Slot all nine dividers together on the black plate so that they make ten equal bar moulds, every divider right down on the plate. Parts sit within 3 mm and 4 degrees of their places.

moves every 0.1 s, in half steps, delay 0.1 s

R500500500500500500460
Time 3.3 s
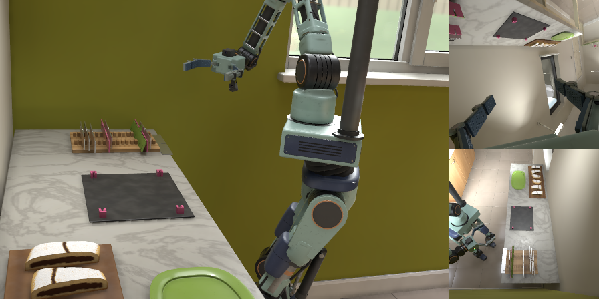C518 R492569675452506412588505452138e561487712

R498500502504502501460
R493500505510504500460
R486500509520504502460
R479502514530506502460
R474502515536508503460
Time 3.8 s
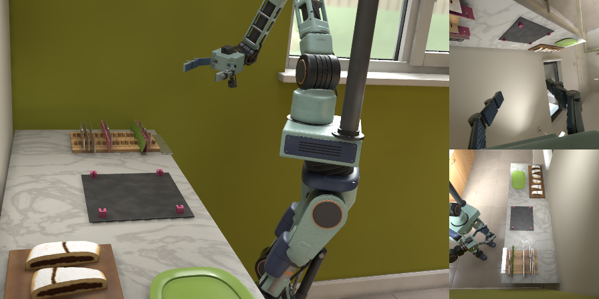C518 R490569676450515415586512451099e562485708

R474504515538508504460
R474504517538508504460
R474504519536506502460
R474506517537504500460
R474506517539504500500
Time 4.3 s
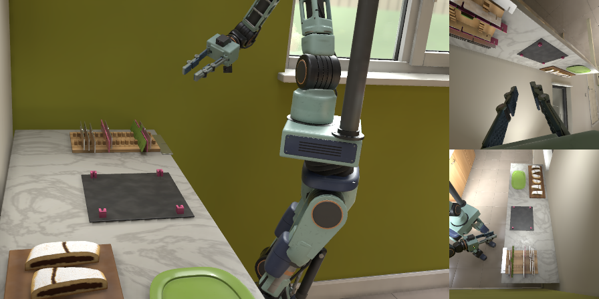C518 R483571681444542428583531453027e564476692

R474506517539502500500
R476508517539502500500
R474510517537502500500
R474510517537500498500
R474512519538498496500
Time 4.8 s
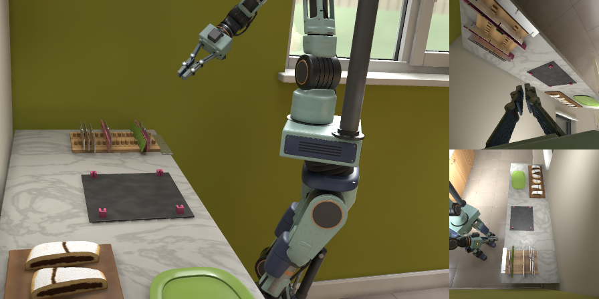C518 R476573686444564448583545466007e566472678

R475514519538498496500
R476516517538498494500
R476516517538498494500
R476518517536498493500
R476520517537496491500
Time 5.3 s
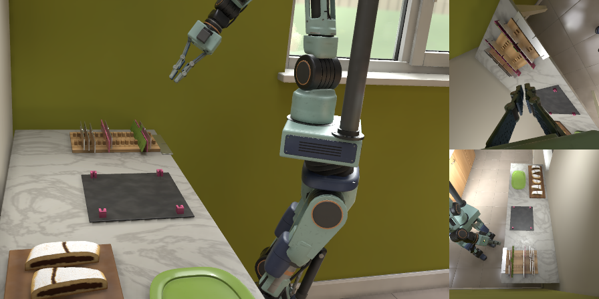C518 R469577691449581472586549485007e566471671

R476520517537496489500
R476522517537496489500
R476524517537494487500
R476526517535494487500
R474528519535494487500
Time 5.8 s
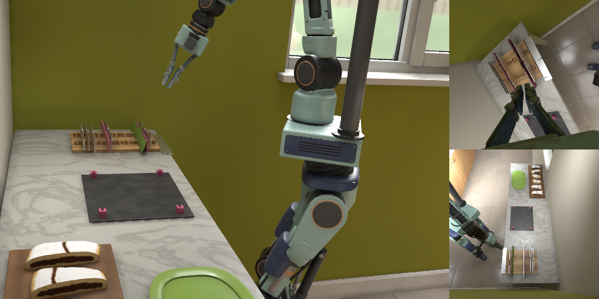C518 R463583695458591500591542506007e562471671

R477532520534496485500
R475532519534494483500
R475534519534494483500
R477538520534494483500
R479540520533496480500
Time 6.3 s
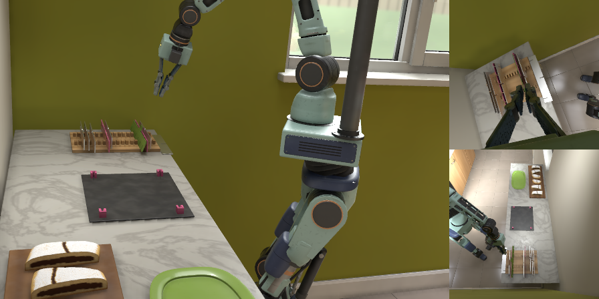C518 R456592700471592526595523522007e548475673

R480538518531496480500
R480536516528496481500
R485528513521496486500
R490520508514498491500
R495510505507498495500
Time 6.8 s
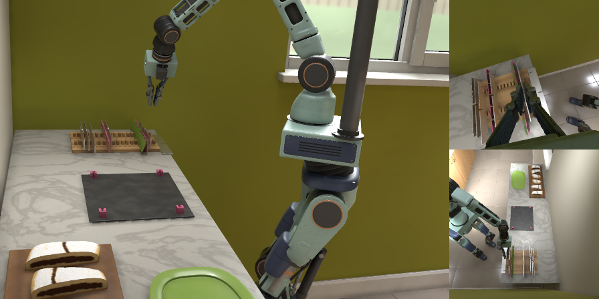C518 R451602704484587547596502529007e530483670

hold
hold
R500504500
R496518499
R490534498
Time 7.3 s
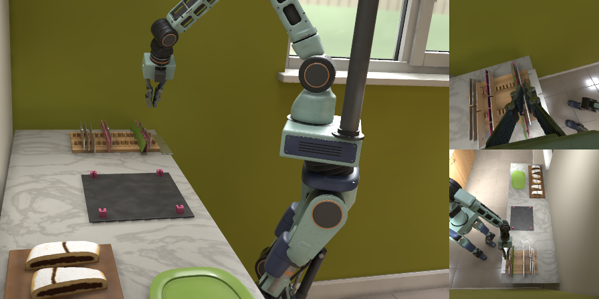C518 R450603705485586548596500529007e527484670

R488554498500498500500
R490568498e458532504
R494564499e463530502
R496550499e472524498
R493526496e482516498
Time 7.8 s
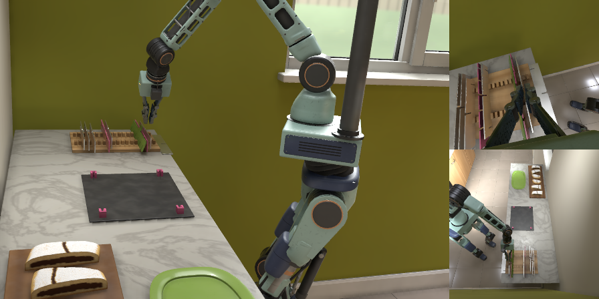C518 R448618704485586548595500530007e518491670

R483508494e488512499
R479502494e488510499
R479502494e488510499
R479502494e488510499
R481504494e490510500
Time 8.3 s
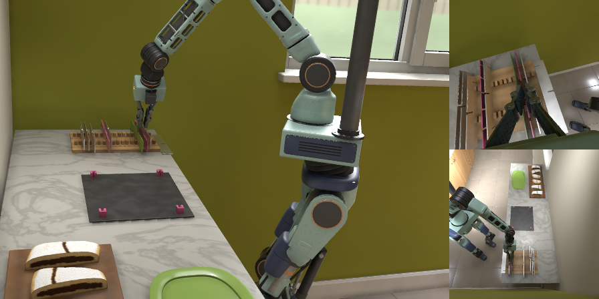C518 R443621703485586548595500530007e514495670

R492504498e496506499
R506506501
R508508502502498500500
R502510500
R498510500500500500500
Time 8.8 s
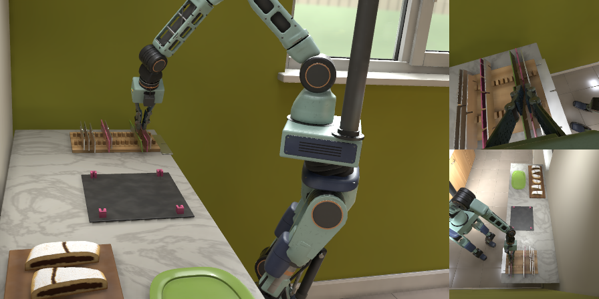C518 R442623702484586549595500531007e513497669

R496510499
R498514500
R500516500
R500510500
hold
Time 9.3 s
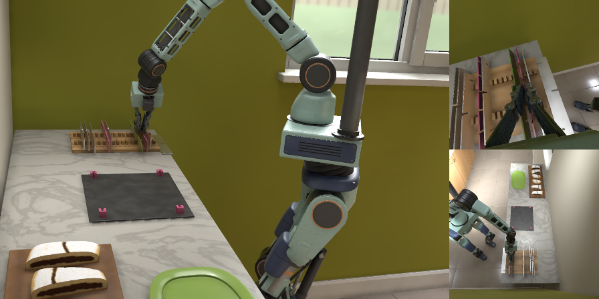C518 R442626702484586549595500531007e511498669

hold
hold
R500500500500500500493
hold
hold
hold
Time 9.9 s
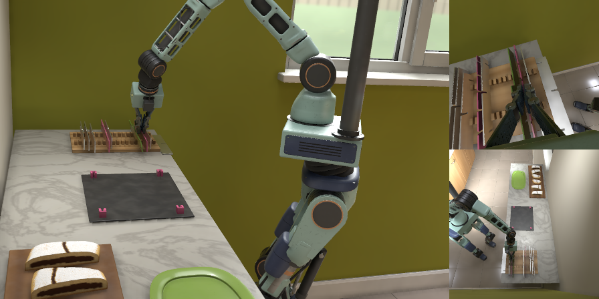C518 R442626702485586549595500531003e510499669

hold
hold
R498488500
R498466500
R498440500
R498420498
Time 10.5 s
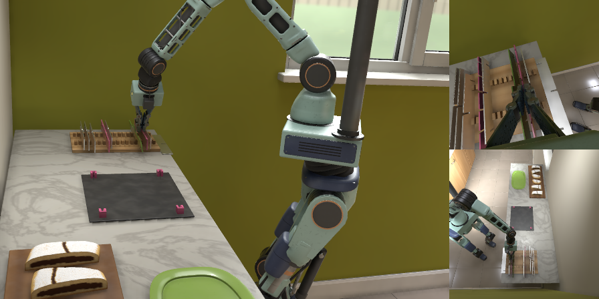C518 R442623702485586549595499531002e512497669

R500424480e538466502
R497440444e525476487
R495462415e509488469
R491478396e498498461
R492488390
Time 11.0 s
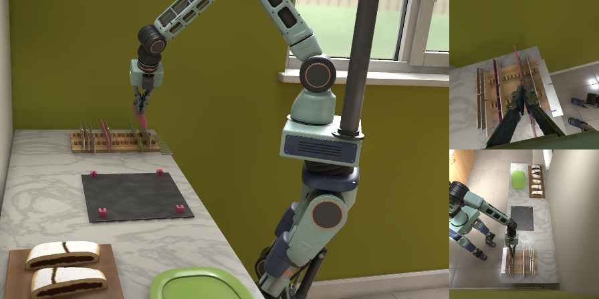C518 R441606692484586549595500531002e520490666

R494494392
R492496390
R492498392
R492502392
R494502392
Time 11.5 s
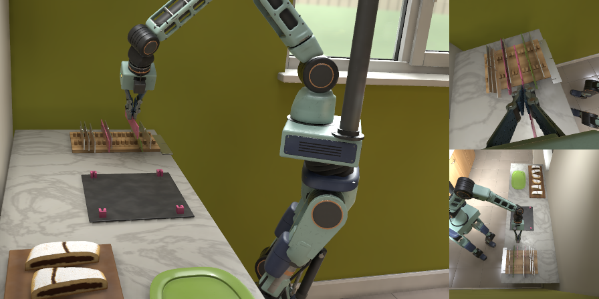C518 R439604662484586549595500531002e517492654

R494504391e480526457
R492504390e478530457
R492508392
R492508392
R494510392
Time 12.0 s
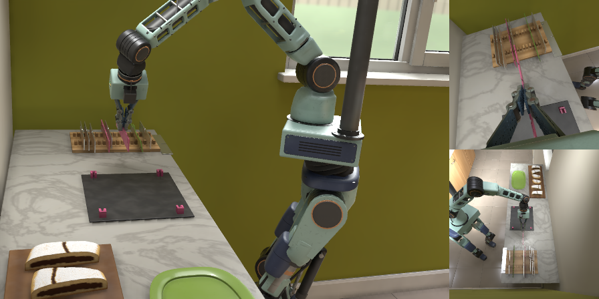C518 R437605633485586549595500530002e511500641

R494512394
R494514392
R492516392
R492520392e486574438
R492526392498498502500
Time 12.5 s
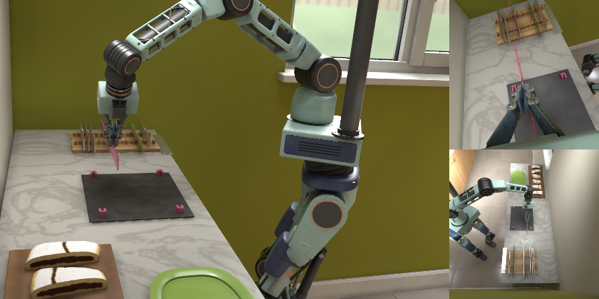C518 R436609604485586549595499530002e507515624

R494530403
R494534413
R495536438
R497532467
R499520487
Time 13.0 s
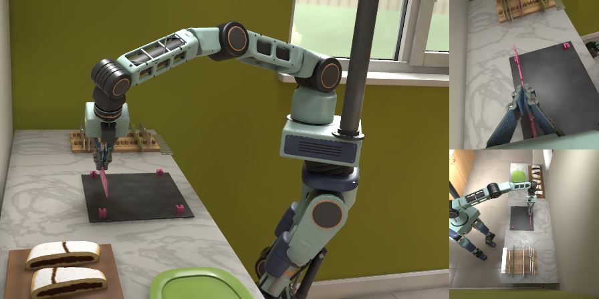C518 R434618580485586549595500531002e506539607

hold
hold
hold
hold
R491506502502502498500
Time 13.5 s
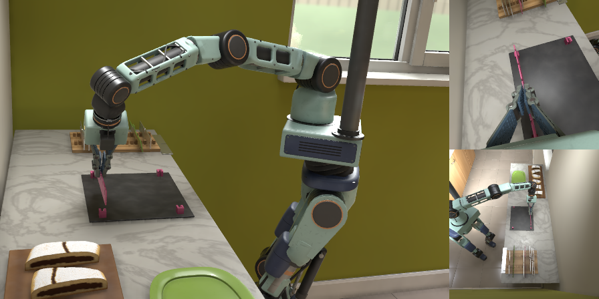C518 R434620578484586548595500531002e506542606

R487512505
R489518504
R496512501
R500510500500500500500
R500512500
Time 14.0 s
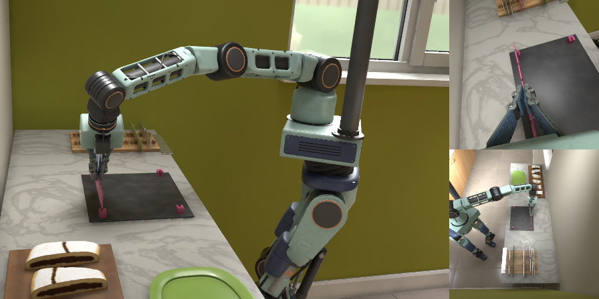C518 R432623579485586549595499530002e506550604

R500518500
R500520500
R498524500
R498528500
R498524500
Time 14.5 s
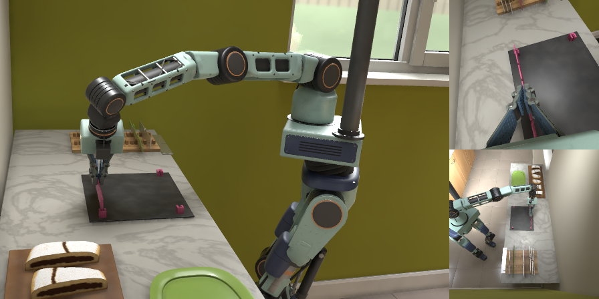C518 R433626579485585550595499530002e506553603

hold
R498512500
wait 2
R498506500
R500500500498500500510
R500500500498500500504
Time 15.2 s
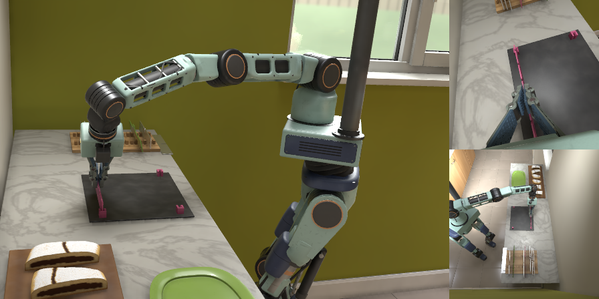C518 R433628579485585550595499530002e506554603

hold
hold
R498494500
R500474500
R499450506
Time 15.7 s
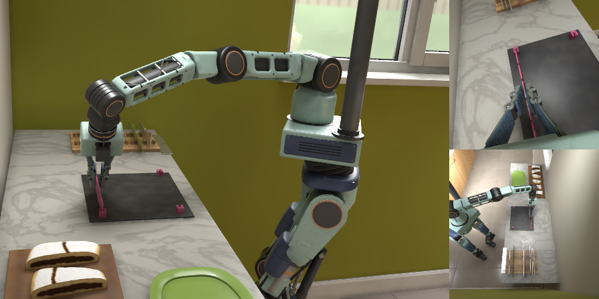C518 R432627579486586549595499530010e506552604

R493438533
R488442567
R487456593
R484468605500500500503e486412579
R484480607500500498503
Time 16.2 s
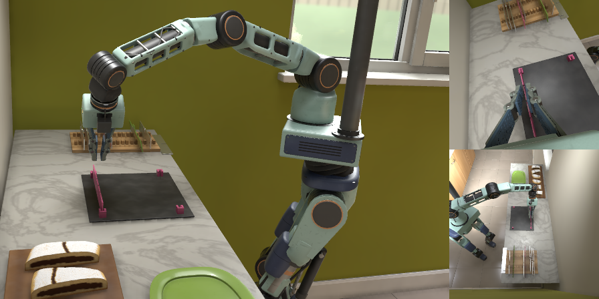C518 R430613594485586549595500530010e504531614

R481484610498500498497
R483488609
R483490609
R483494609500500500500
R481494608
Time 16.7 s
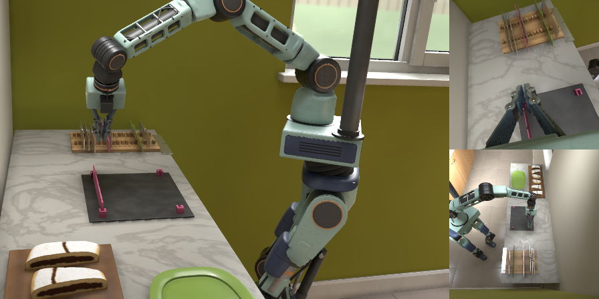C518 R425609624485586548595499530006e503515633

R481496610e499476563
R481498610
R483502611498500500500
R483502609
R483502609
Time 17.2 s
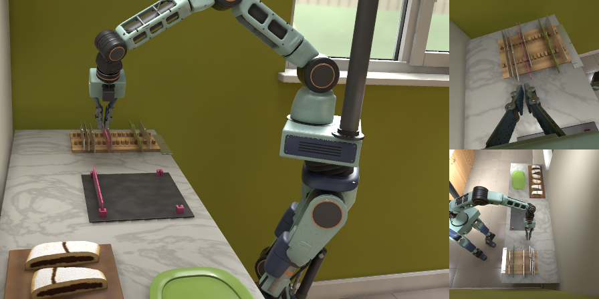C518 R420609654485587547595500531006e503508649

R481506608
R481510608e496504556
R482514607
R484518597
R487520583500500502500
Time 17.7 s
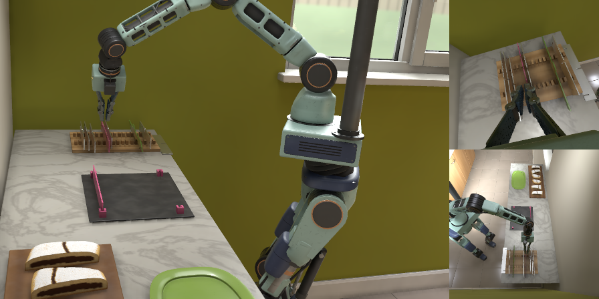C518 R415612683485587547595500531006e502508664

R491520553
R496520530500500500500
R498514512
hold
hold
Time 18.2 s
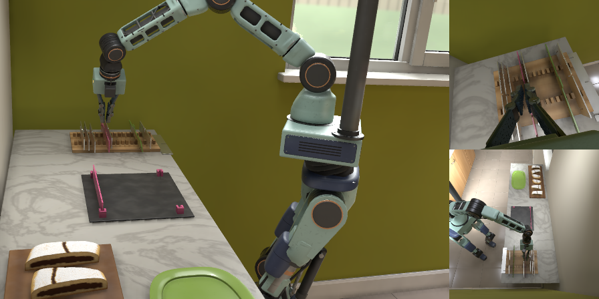C518 R414616693485587546595500531006e500512670

hold
R493506496
R485514495
R486524497502500500500
R494530499
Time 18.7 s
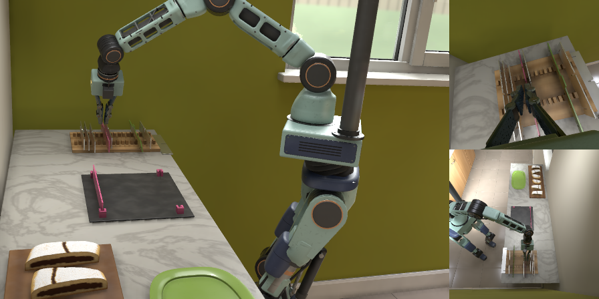C518 R412618693485587547595500531006e499513669

R498526500502500502500
R500518500
R496508497
R495502497
R496494499
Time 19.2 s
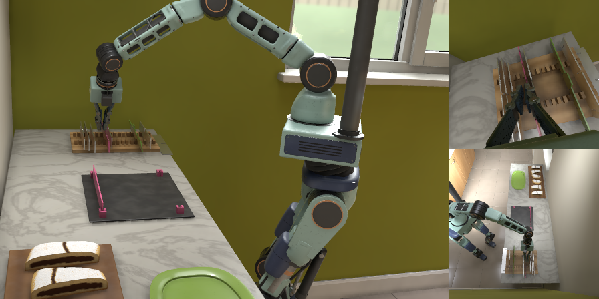C518 R411623693484586548595501530006e497517668

R500484500
R505476503
R509478504498500500500
R511490504
R511502504498500498500
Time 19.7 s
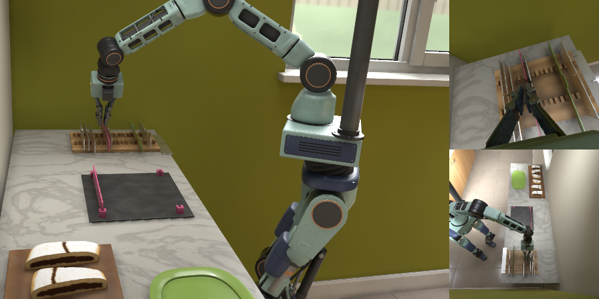C518 R412619693484587547595501531006e499514668

R507504504
hold
hold
hold
hold
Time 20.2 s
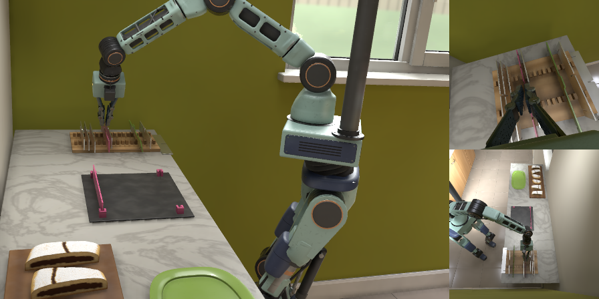C518 R413619694485587546595500531006e499513669

hold
hold
hold
hold
hold
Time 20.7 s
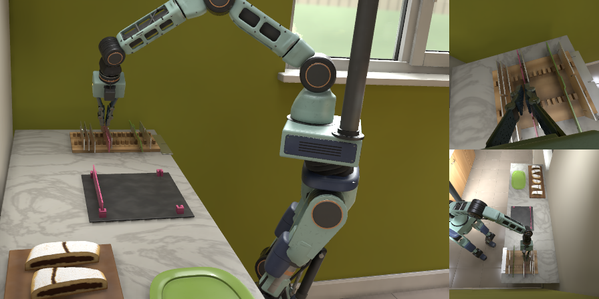C518 R413619694485587546595500531006e499513669

hold
hold
hold
hold
hold
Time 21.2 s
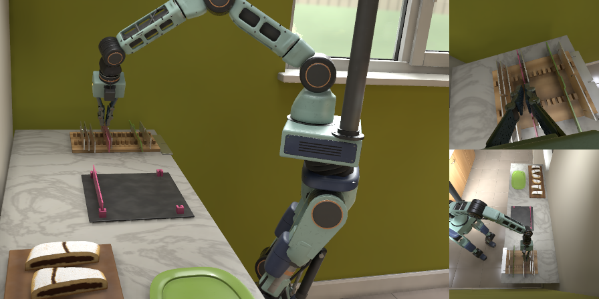C518 R413619694485587546595500531006e499513669

hold
hold
hold
R493510496502502502500
R485520493
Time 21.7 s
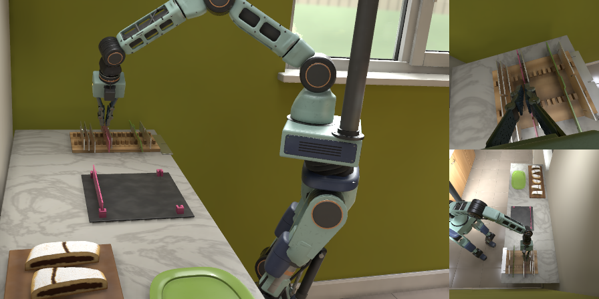C518 R413619694485587547595500530006e499513669

R489522494502500500500
R496518499
R498508500
R496504499
R496496499
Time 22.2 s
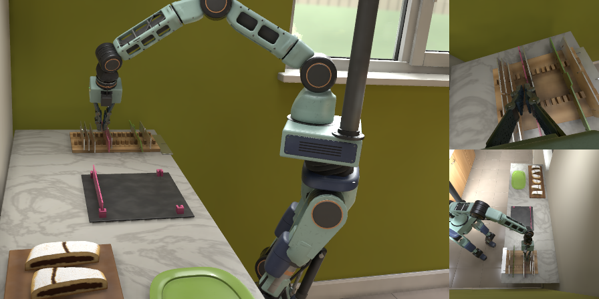C518 R411623693485587548595500530006e497517667

R500486500
R505476503e510486512
R509476504498500500500e511482515
R513488507
R511502504498500500500
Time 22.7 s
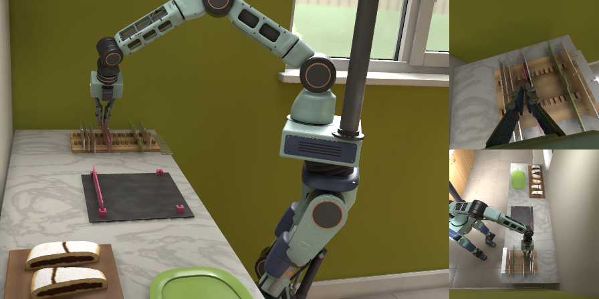C518 R412619693485587547595501530006e499515669

R507506504
hold
hold
hold
hold
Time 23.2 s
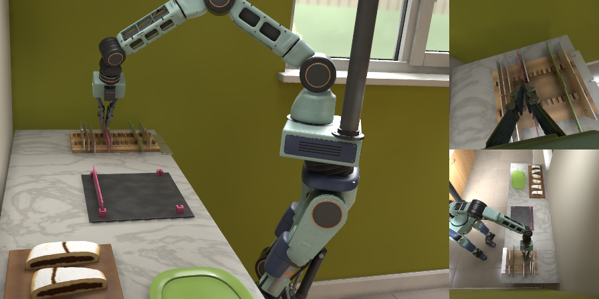C518 R413619694485587546595501530006e499513670

hold
hold
hold
hold
hold
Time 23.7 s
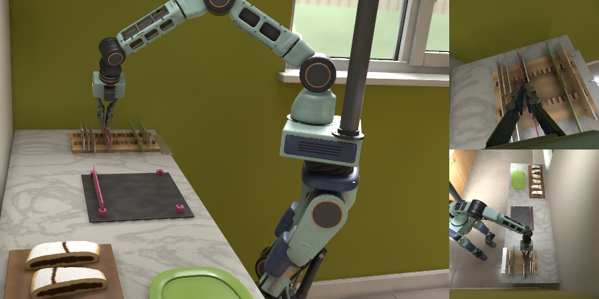C518 R413619694485587546595500530006e499513670

hold
hold
hold
hold
R493510496
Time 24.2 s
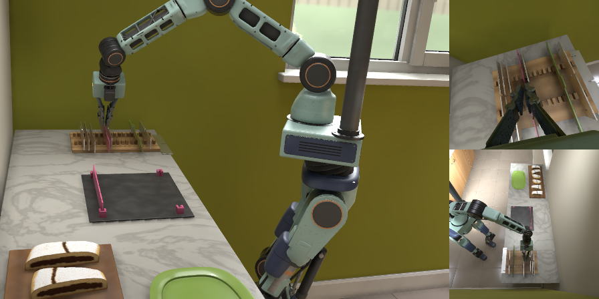C518 R413619694485587546595500530006e499513670

R487518493502500498500
R491520494
R496516499502500500500
R498508500
R496504497
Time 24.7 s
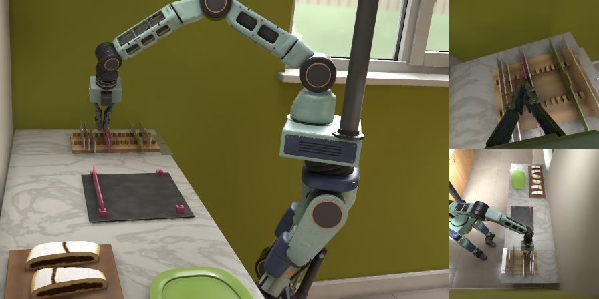C518 R411623693485587548595500530006e497517668

R496494497
R498486498
R504478501
R509478504498500500500
R513488507
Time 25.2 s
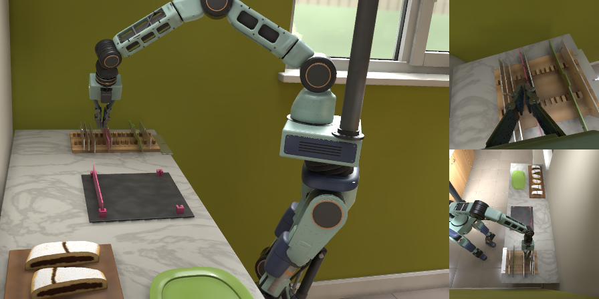C518 R411620693485587548595500530006e498516668

R513500507498500500500
R507504506
hold
hold
hold
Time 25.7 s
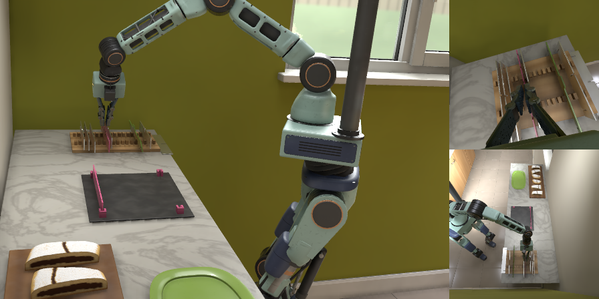C518 R413619694485587546595500530006e499513670

hold
R493494496
R487492493502500500500
R489508494
R495526497502500500500
